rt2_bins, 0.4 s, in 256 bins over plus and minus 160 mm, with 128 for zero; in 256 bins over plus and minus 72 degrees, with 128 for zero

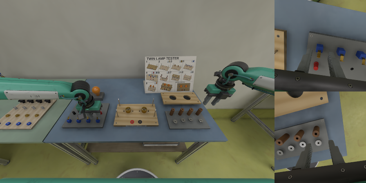R 491 -423 142, -1 0 -100, -6 -100 0, 38. L 438 249 76, 0 0 -100, -1 100 0, 36. Base. Head 0 42. Camera 138 0 553, 74 0 -67, 0 -100 0

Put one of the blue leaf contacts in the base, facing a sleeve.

0 128 128 128 128 128 128 167 129 128 104 128 128 128 171 128 128 128 128 128
